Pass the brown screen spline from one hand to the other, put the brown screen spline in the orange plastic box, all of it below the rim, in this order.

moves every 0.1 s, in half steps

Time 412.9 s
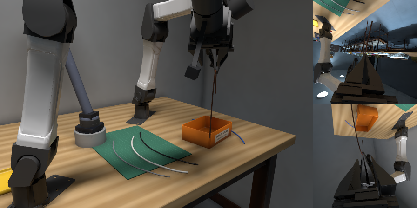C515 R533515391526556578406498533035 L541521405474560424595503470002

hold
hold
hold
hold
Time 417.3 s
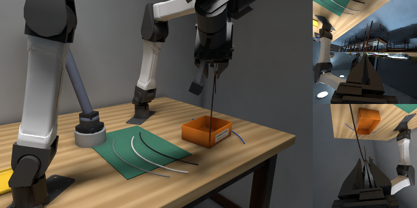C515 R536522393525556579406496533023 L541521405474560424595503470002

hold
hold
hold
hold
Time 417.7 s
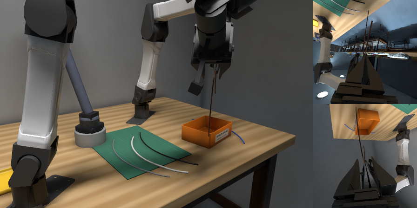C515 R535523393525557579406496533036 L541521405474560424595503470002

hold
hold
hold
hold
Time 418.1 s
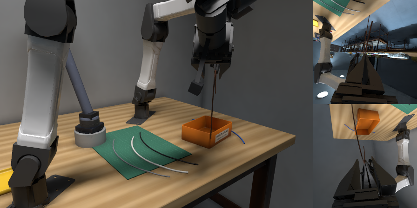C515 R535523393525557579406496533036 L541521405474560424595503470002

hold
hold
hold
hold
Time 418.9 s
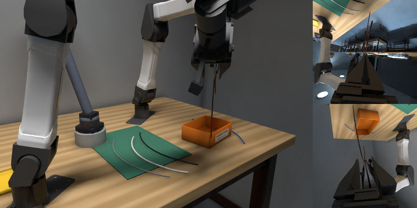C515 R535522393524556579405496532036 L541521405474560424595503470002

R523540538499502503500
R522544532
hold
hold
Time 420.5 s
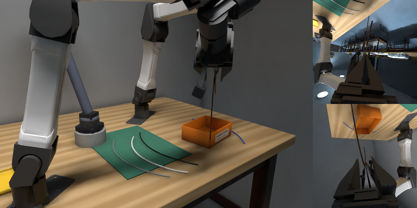C515 R538525398525556579405497532036 L541521405474560424595503470002

hold
hold
hold
hold
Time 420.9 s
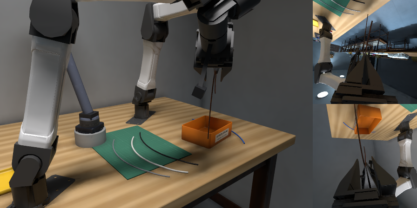C515 R538525398525556579405497532036 L541521405474560424595503470002

hold
hold
hold
hold
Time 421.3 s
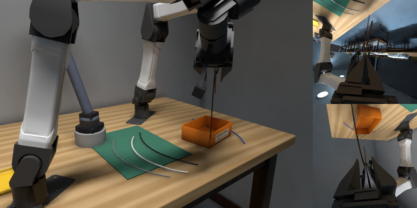C515 R538525398525556579405497532036 L541521405474560424595503470002

hold
hold
hold
hold
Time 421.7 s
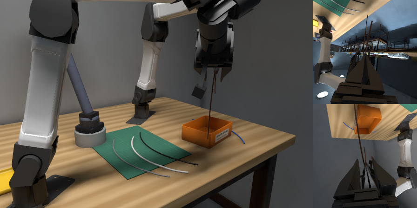C515 R538525398525556579405497532036 L541521405474560424595503470002

hold
hold
hold
hold
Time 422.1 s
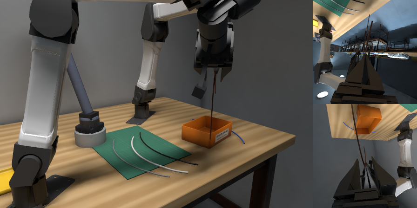C515 R538525398525556579405497532036 L541521405474560424595503470002

hold
hold
hold
R506522499498504505470
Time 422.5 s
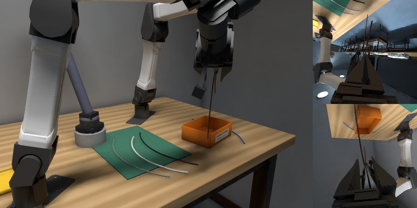C515 R538525398525556579405497532036 L541521405474560424595503470002

hold
hold
hold
R504520500497502503497
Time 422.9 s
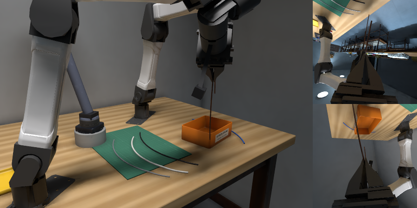C515 R538525398525556579405496532003 L541521405474560424595503470002

hold
R504520500495502504505
hold
hold
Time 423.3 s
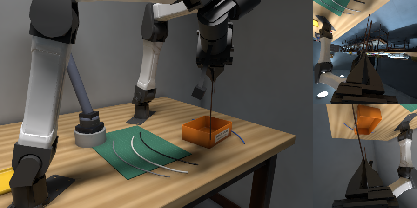C515 R538525398525556579405496532002 L541521405474560424595503470002

hold
hold
R505518502498502505500
hold
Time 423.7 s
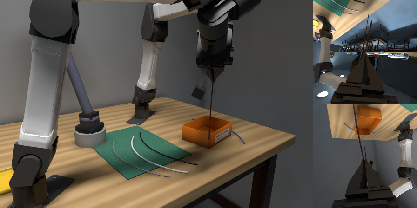C515 R538526398525556579405496532002 L541521405474560424595503470002

hold
hold
hold
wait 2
L492482497491504495528
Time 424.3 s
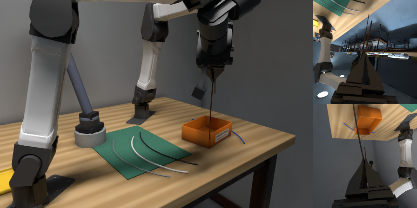C515 R538526398525556579405496532002 L540521405474560424595503470007

L492482501
L496480511494500496515
L500476535498492494500
R508518508497504503500 L506474565500484496504
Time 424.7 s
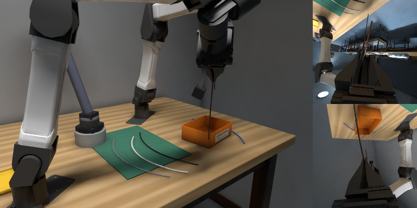C515 R538526398525556579405496532002 L541520406475559424596502470036

R513518520497508503500 L508478603507472495500
R519516540499514503500 L508484638512460497505
R528516569500522500500 L497496665519452498500
R536514593500530500500 L483506677522448501504
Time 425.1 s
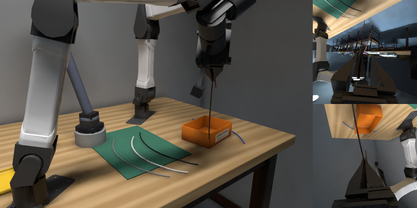C515 R539526403527556578407496535002 L543517423490562422599500487045

R544510612502540499500 L474514681525446502500
R551504624503546497500 L471520680526444504504
R561504631504552494500 L472524671527448506500
R565508631505556496500 L472528656525452507500
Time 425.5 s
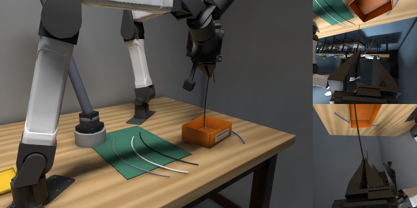C515 R541525419536555575411497545002 L542518444508567426600499510049

R568506621505556496500 L474528627521462508500
R567494609506552493500 L476526595518474507500
R560482583507546491500 L479520562
R551480558507538491500
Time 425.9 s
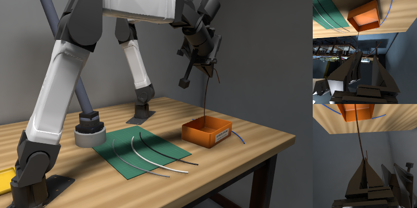C515 R547527437551554567421498562002 L540520460519573434596499528049

R540484533
hold
R525498507
R519500505502510499500
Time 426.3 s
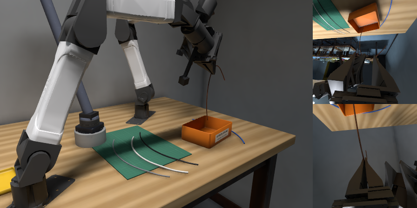C515 R549526439557553563426499567002 L540520460519573434596500527049

hold
hold
hold
hold
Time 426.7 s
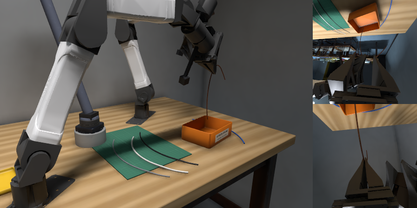C515 R550525439558552563427499568002 L540520460519573434596500527049

hold
hold
hold
R511520506
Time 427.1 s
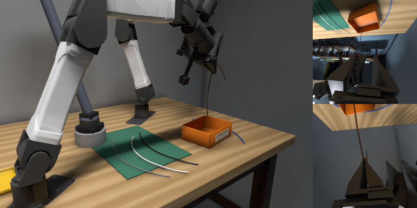C515 R550525439558552562427499568002 L540520460519573434596500527049

R511538506500504500500
R512566503
R511600500496502502500
R507618495494502502500
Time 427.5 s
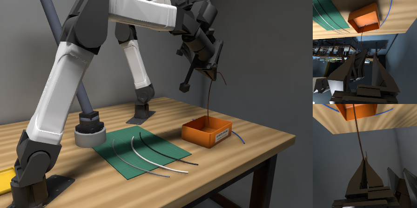C515 R550534439557554562427498569002 L540520461519573434596500527049

R504612494496502500500
R499586487497502497500
R488564477497500497500
R474540459495500498500
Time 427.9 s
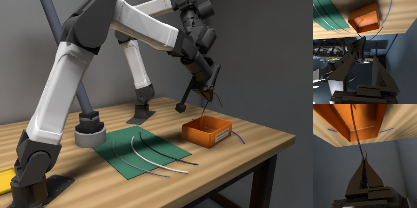C515 R547551437554560559427497569002 L540521461519573434596500527049

R458518442494498501500
R448494431494498501500
R448476429496498500500
R451482438494496501500
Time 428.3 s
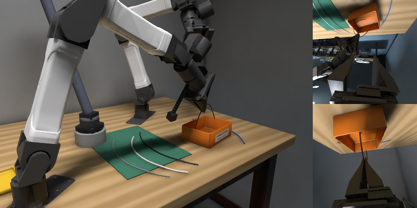C515 R540555428552564556428498569002 L540521461519573434596500527049

R457508451488496507500
R466544471481496512500
R477572488477496518500
R485584506476498519500
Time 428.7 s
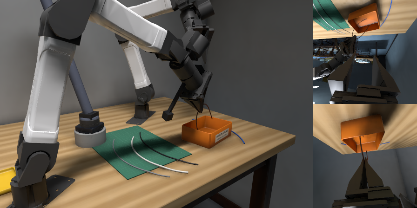C515 R537555426551567555427499569002 L540521461519573435596500527049

R493598525476502521500
R498596540478504520500
R500582550485504515500
R504568550
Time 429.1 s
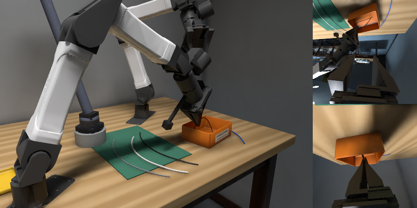C515 R536569431543576548427498568002 L540521461519573435596500527049

R511562545493506505500
R516556537
R518550531
R517534525
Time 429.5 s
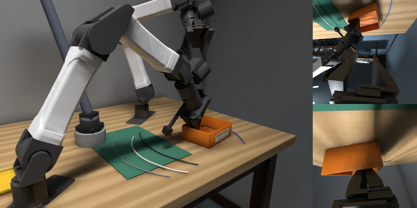C515 R536577435541579545427498568002 L540521461519573435596500527049

hold
hold
hold
R516498517
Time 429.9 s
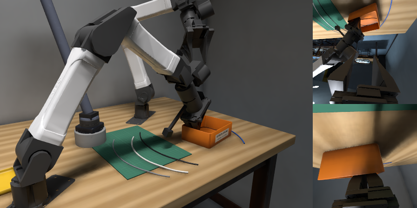C515 R537578435541579545428498569002 L540521461519573435596500527049

hold
R513502514503504497511
hold
hold
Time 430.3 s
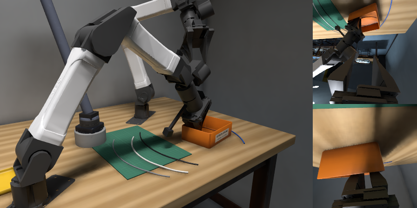C515 R537578436542579545428498569013 L540521461519573435596500527049

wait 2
R509504511
R509502511
R510490513502504495500
R513474514506504493500
R515446515508502488500
R516416517513502484500
R519380518518502477500
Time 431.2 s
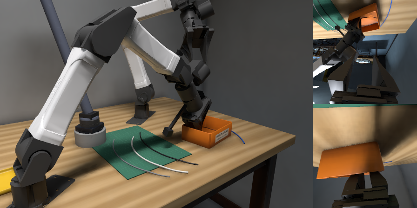C515 R537577436542578545428499569013 L540521461519573435596500527049

R516346517521502473500
R506322508521502473500
R487320495515502478515
R463338475504504489500
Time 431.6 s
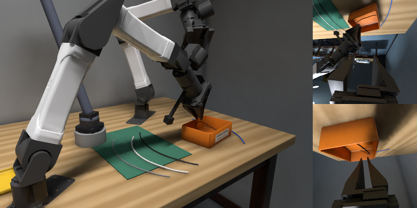C515 R539561437549571551428500569024 L540521461519573435596500527049

R440362456493504503526
R431392447487504510500
R434420448484504513500
R448448455486504513500
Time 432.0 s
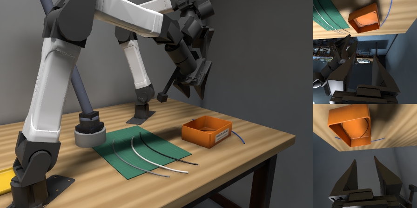C515 R534545433550570551428502569050 L540521461519573435596500527049

hold
hold
hold
hold
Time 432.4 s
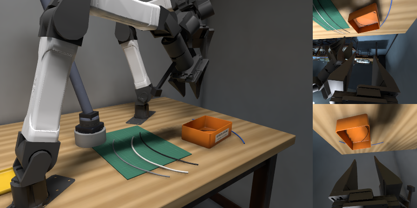C515 R529543429546576546428501570050 L540521461519573435596500527049

hold
hold
R496472500
hold
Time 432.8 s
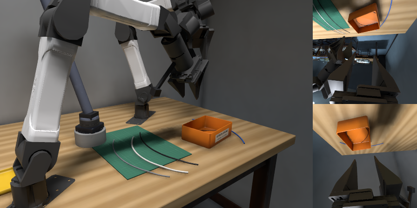C515 R528544429546576546428501570050 L540521461519573435596500527049

hold
hold
hold
hold
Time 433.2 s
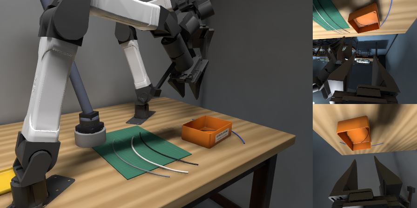C515 R528544428546576546428501570050 L540521461519573435596500527049

done
